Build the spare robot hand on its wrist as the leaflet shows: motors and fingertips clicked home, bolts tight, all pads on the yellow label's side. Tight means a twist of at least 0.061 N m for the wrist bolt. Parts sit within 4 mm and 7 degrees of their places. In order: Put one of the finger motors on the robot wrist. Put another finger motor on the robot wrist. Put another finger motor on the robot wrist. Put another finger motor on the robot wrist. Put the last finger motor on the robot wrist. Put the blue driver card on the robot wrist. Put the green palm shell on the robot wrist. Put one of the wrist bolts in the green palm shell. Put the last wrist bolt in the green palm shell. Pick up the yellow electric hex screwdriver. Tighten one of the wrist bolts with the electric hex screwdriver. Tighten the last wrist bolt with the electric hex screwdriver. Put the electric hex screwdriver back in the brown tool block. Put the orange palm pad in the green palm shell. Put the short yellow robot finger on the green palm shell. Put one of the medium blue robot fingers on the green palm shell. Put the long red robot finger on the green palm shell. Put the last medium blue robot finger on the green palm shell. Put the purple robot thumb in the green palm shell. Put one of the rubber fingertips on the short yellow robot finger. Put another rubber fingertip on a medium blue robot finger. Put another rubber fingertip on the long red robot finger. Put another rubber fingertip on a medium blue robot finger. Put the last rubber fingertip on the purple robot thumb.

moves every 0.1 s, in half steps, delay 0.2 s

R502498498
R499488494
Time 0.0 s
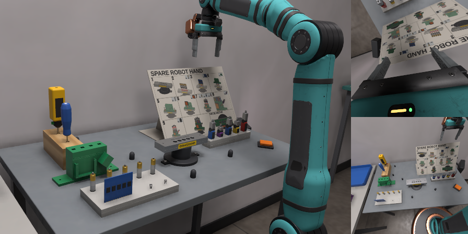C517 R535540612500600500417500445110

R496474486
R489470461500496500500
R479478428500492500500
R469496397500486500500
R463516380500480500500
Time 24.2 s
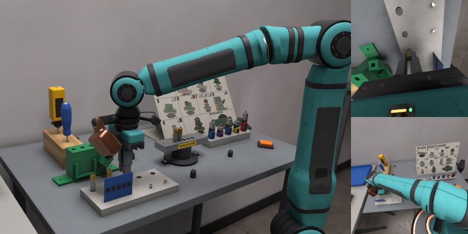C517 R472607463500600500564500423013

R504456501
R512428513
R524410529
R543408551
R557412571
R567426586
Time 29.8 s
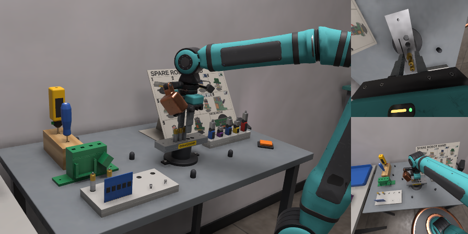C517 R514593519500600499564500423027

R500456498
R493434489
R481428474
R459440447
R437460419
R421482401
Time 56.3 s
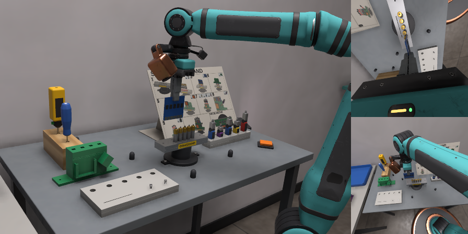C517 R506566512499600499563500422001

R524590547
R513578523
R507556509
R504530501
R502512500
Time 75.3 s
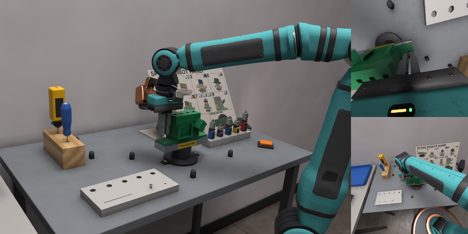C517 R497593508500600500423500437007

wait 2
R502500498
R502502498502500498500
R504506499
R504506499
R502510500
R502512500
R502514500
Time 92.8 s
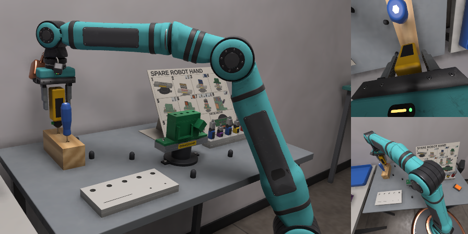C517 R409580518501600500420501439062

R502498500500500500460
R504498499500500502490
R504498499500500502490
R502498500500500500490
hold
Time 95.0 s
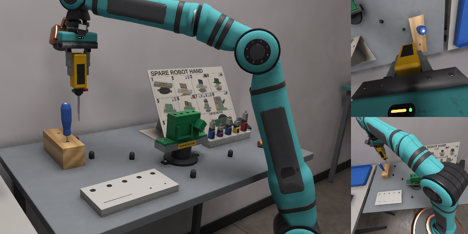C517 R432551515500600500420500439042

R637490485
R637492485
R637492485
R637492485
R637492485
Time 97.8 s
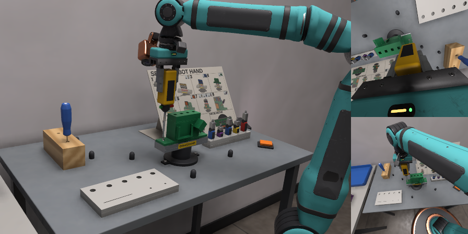C517 R497558508499600500420499439042

R502506498
R502510500
R502514500
R502516500
R502516500
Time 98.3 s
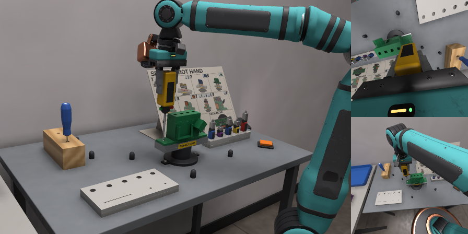C517 R497560508501600500420500439042

hold
hold
R502516498
hold
R502516498
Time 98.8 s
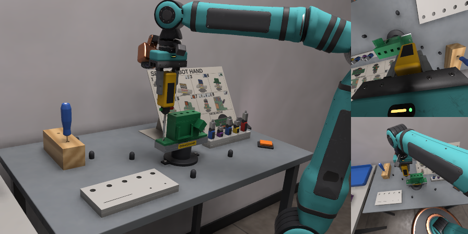C517 R497560508500600500420500439042

hold
hold
R500518498
hold
hold
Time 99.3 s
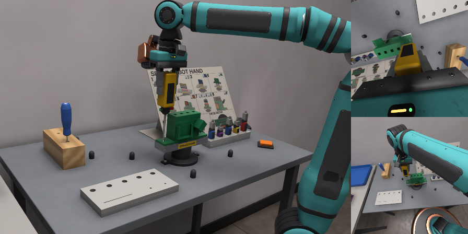C517 R497560508500600500421500439042

hold
hold
hold
R502518500
hold
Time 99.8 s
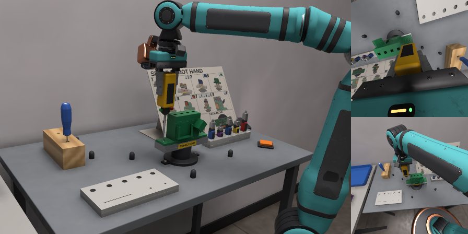C517 R497560508500600500420500439042

hold
hold
hold
hold
hold
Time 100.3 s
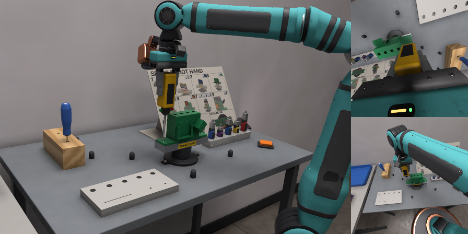C517 R497560508500600500421500439042

hold
hold
hold
hold
hold
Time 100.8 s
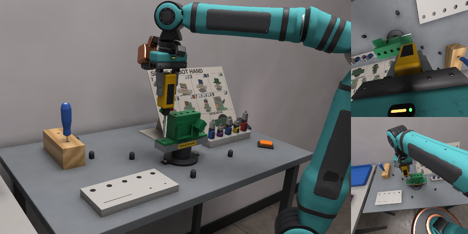C517 R497561508500600500421500439042

hold
hold
hold
R502496498
R502472498
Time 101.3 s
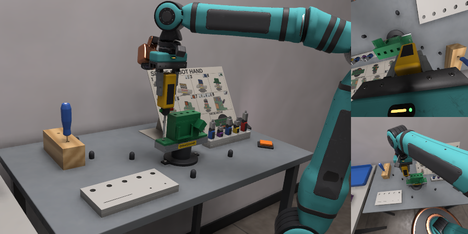C517 R497561508500600500420500439042

R504430499
R510388503
R522370513
R536372526
R556396543
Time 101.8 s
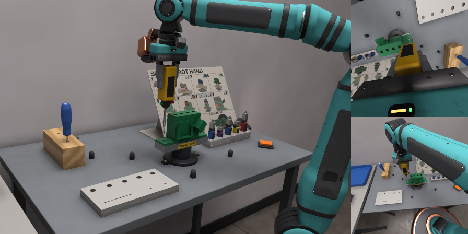C517 R498549508500600500420500439042

R576424559
R594464571
R603496580
R603524582
R599542578
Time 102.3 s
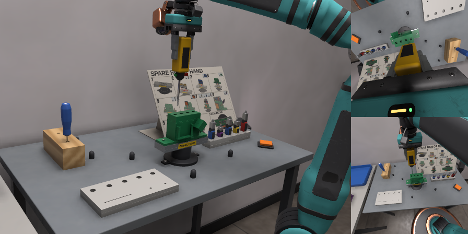C517 R511533519500600499420499439042

R580560562
R560574545
R534588526
R516592512
R504578503
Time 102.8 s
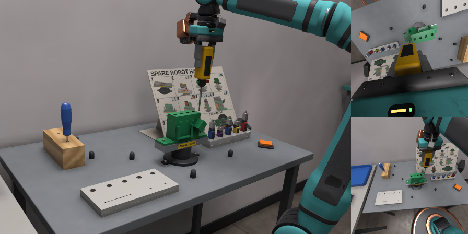C517 R528544533500600499420499439042

R502554500
R504528498
hold
hold
hold
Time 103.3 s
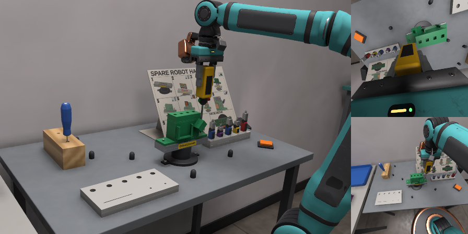C517 R529557534500600500420500439042

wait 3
R500498498
hold
R500502498
R502504498
R502508498
R502510498
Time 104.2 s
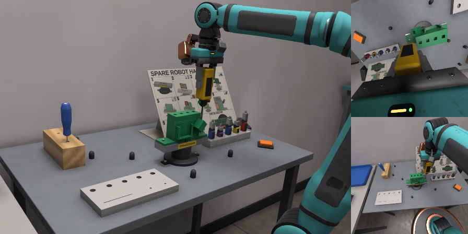C517 R529558534500600500420500439042

R502512498
R502514498
R502516500
R500516500500500500500
hold
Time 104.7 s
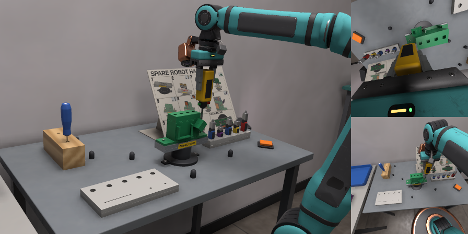C517 R529560534500600500420500439042

hold
hold
R500516500
hold
hold
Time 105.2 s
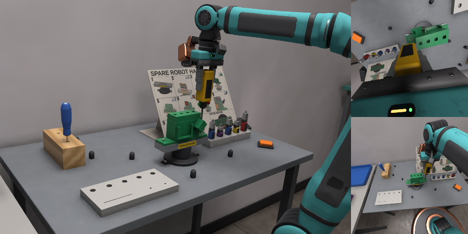C517 R529560534500600500421500439042

R500516498
hold
R500516500
R500516500
R500516500
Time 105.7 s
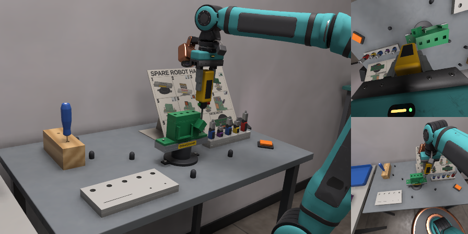C517 R529560534500600500421500439042

hold
hold
R500516500
hold
R500516500
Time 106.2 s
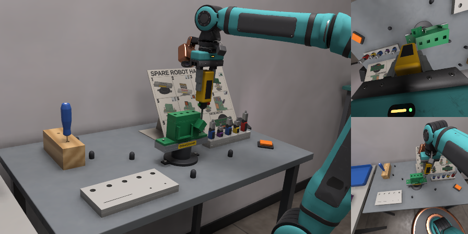C517 R529560534500600500421500439042

hold
hold
hold
hold
hold
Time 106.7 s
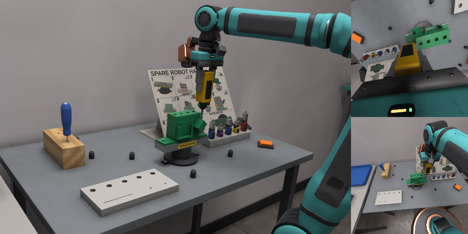C517 R529561534500600500421500439042

hold
hold
hold
hold
hold
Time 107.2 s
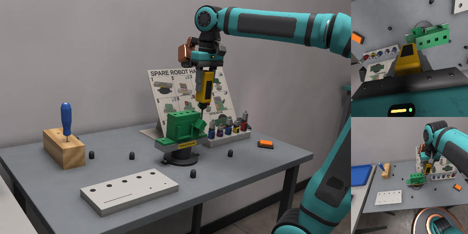C517 R529561534500600499421500439042

hold
R502492498
R498470500
R485444506
R466424514
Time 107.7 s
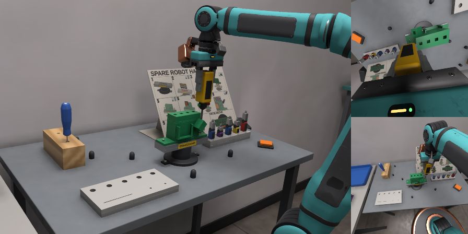C517 R529560534500600499420500439042

R433430529
R403448543
R380470552
R370486555
R368496555
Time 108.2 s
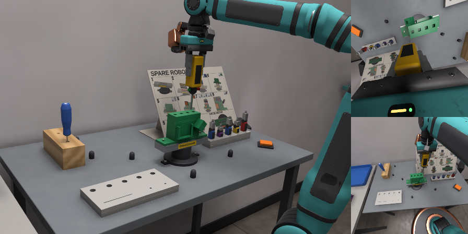C517 R514548540500600500420500439042

R370502555
R367504549
R366506541
R362506528
R361506514
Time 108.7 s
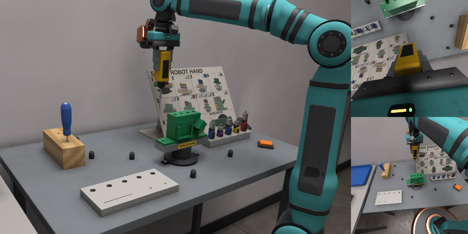C517 R486548551501600500420500439042

R360506496
R360506479
R364506463
R370506448
R377506433
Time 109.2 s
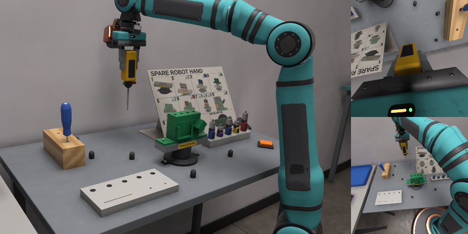C517 R456551551501600500420500439042

R383504420
R386504414
R390506409
R392510409
R394516409
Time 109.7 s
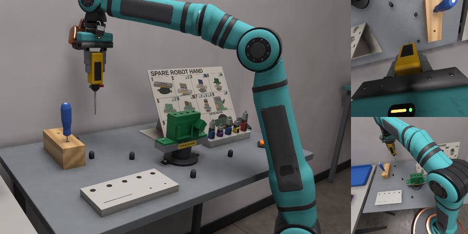C517 R430553535500600500420500439042

R405528417
R419538430
R445540450
R472534471
R492520487
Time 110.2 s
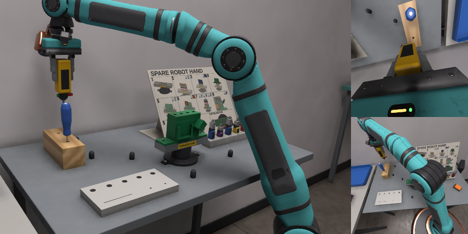C517 R410560519501600500420500439042

hold
hold
R502496500
hold
hold
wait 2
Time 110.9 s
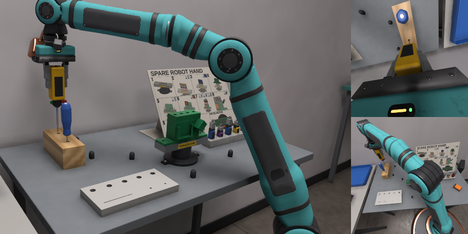C517 R409563517500600500420500439042

hold
R504494501
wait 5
R504498501
R504504501
R504514501
R504530499
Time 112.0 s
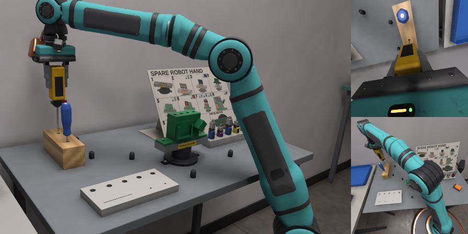C517 R409563518500600500420500439042

R502546500
R502556498
R502560500
R504552499
R504540499
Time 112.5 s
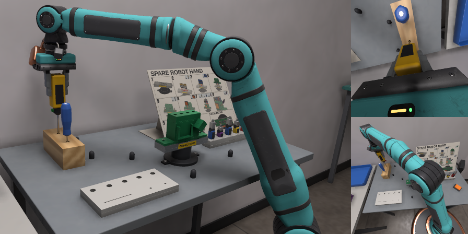C517 R409572518500600500420500439042

R504524499
R502512500
R502506500
hold
hold
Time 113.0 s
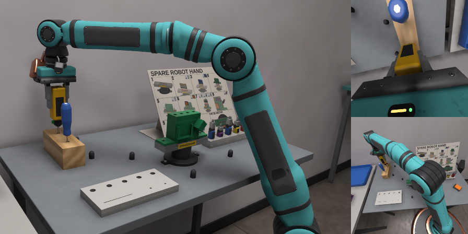C517 R409580518500600500420500439042

R504498499500500500520
hold
hold
hold
hold
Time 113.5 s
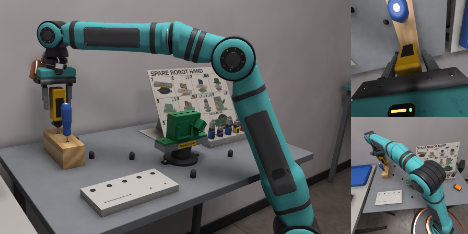C517 R409580518500600500420500439062

hold
R502476500
R502452500
R502416500
R506392499
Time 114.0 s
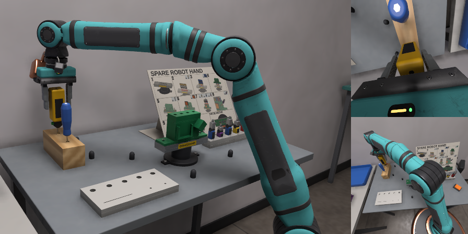C517 R409578518500600500420500439062

R516388502
R533402506502498502500
R564430514502496504500
R598456522501494506500
R623480529501490508500
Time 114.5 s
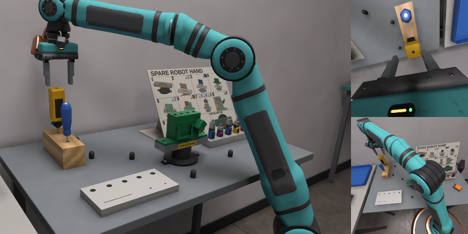C517 R413558519500600500421500439062

R633498532501488510500
R635512531503486510500
R635520531503486512500
R635524531505486511500
R633524532505486511500
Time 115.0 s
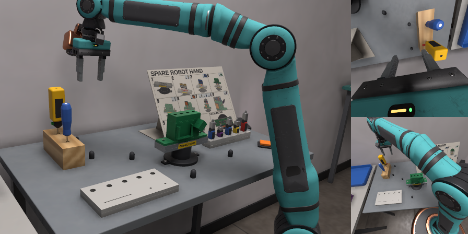C517 R439558525493600501427495432062

R633524532505486511500
R633524532505486511500
R635524533505486511500
R635524533505486511500
R633524532505486511500
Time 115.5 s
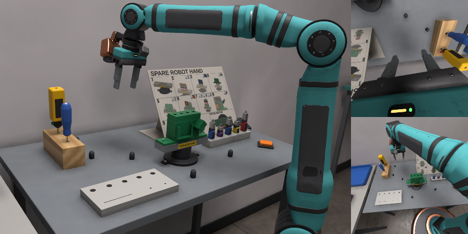C517 R467564532484599503435492425062

R633524532505486511494
R633524532507486511500
R633524532507486511500
R633524532507486511500
R633524532507486511500
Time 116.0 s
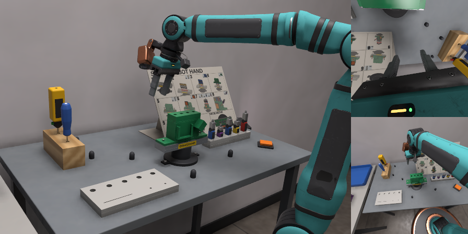C517 R495569539475597505444489418056

R633524532507486511500
R633524532507486511500
R633524532509486509500
R633524532509488509500
R629524530509488509500
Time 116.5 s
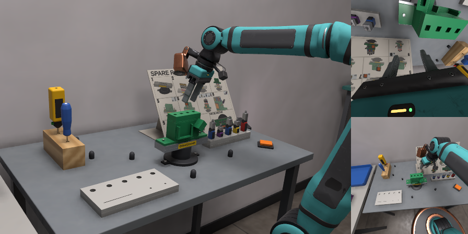C517 R522575546465594506454489412056

R625522529509488509500
R618522527509488509500
R614522528507490507500
R610522526507490507500
R608522527507490507500
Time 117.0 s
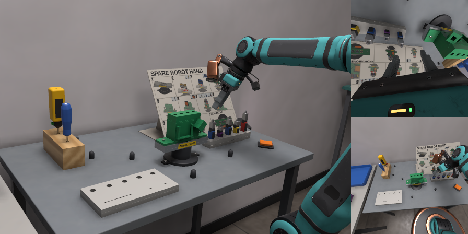C517 R548580553458590508463491408056

R606522527509490507500
R606526527509490507500
R606528527509490507500
R608532527507490507500
R608538529507490507500
